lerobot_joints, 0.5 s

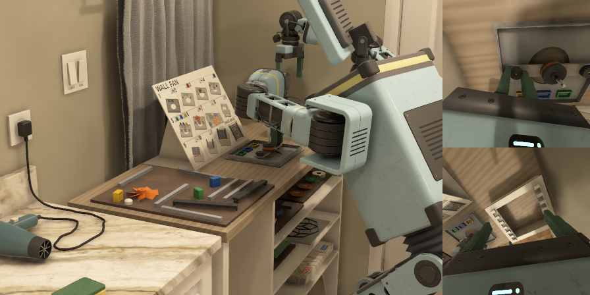R joints 148 26 -102 44 -74 105 -163, 659 -314 214, 0 0 -100, 0 -100 0, 110. L joints 128 -6 -91 65 95 -90 -107, 533 -95 36, 0 0 -100, -3 100 0, 22. Torso joints 304. Base. Camera -960 1743 706, 66 -69 -28, -72 -69 0
{"right_j1.pos": 147.6, "right_j2.pos": 26.2, "right_j3.pos": -102.1, "right_j4.pos": 43.5, "right_j5.pos": -74.2, "right_j6.pos": 104.6, "right_j7.pos": -163.0, "right_grip.pos": 100, "left_j1.pos": 128.0, "left_j2.pos": -6.2, "left_j3.pos": -91.2, "left_j4.pos": 65.2, "left_j5.pos": 94.8, "left_j6.pos": -90.2, "left_j7.pos": -106.8, "left_grip.pos": 20, "t1.pos": 304.0, "forward.pos": 0.0, "left.pos": 0.0, "turn_left.pos": 0.0}

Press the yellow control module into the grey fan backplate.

{"right_j1.pos": 147.6, "right_j2.pos": 26.3, "right_j3.pos": -102.1, "right_j4.pos": 43.5, "right_j5.pos": -74.2, "right_j6.pos": 104.6, "right_j7.pos": -163.0, "right_grip.pos": 100, "left_j1.pos": 128.2, "left_j2.pos": -6.1, "left_j3.pos": -90.8, "left_j4.pos": 65.2, "left_j5.pos": 95.0, "left_j6.pos": -90.6, "left_j7.pos": -106.9, "left_grip.pos": 34, "t1.pos": 304.0, "forward.pos": 0.0, "left.pos": 0.0, "turn_left.pos": 0.0}
